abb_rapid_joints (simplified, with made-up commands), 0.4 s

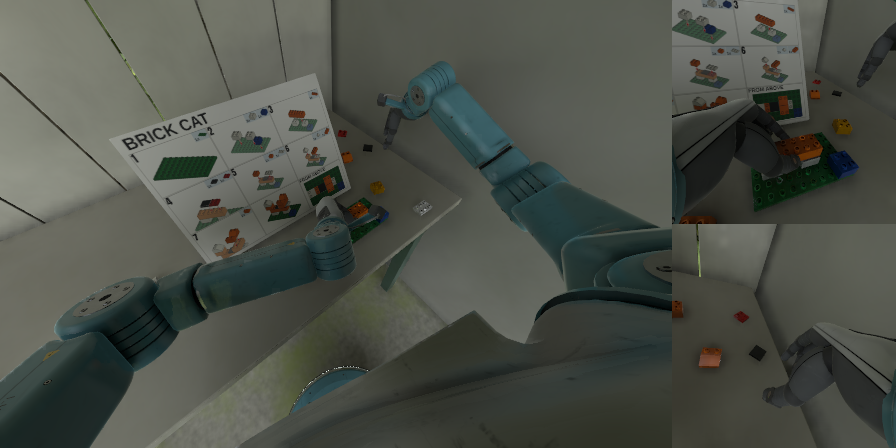R joints 58 45 -25 82 35 -76 49, 660 -421 92, 11 18 -98, 83 -55 -1, 34, tips 15 13 124, 15 81 126, 6 43 74. L joints 71 -5 -91 94 6 -79 132, 476 -203 50, 19 -64 -74, -96 -27 -1, 14, tips 15 -26 124, 16 -67 125, 6 -45 63. Torso joints 194. Base. Camera 184 -31 486, 53 -25 -81, -43 -90 0
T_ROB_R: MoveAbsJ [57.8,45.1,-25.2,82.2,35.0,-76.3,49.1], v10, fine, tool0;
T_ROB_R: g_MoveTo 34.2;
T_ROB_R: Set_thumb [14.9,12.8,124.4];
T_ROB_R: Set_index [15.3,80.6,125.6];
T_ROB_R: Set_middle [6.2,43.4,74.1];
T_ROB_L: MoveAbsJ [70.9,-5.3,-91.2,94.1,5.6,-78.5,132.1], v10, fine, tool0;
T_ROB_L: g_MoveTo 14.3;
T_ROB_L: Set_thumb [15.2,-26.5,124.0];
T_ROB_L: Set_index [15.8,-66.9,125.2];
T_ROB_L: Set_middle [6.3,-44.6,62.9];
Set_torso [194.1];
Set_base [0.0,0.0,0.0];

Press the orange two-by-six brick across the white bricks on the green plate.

T_ROB_R: MoveAbsJ [57.8,45.1,-25.2,82.1,35.0,-76.3,49.1], v10, fine, tool0;
T_ROB_R: g_MoveTo 34.1;
T_ROB_R: Set_thumb [15.0,12.9,124.4];
T_ROB_R: Set_index [15.3,80.4,125.6];
T_ROB_R: Set_middle [6.2,43.4,74.2];
T_ROB_L: MoveAbsJ [70.7,-5.3,-91.2,93.3,5.5,-77.8,132.0], v10, fine, tool0;
T_ROB_L: g_MoveTo 0.3;
T_ROB_L: Set_thumb [17.3,-48.3,117.2];
T_ROB_L: Set_index [18.7,-45.2,118.1];
T_ROB_L: Set_middle [6.3,-44.7,62.9];
Set_base [0.0,-0.1,0.0];
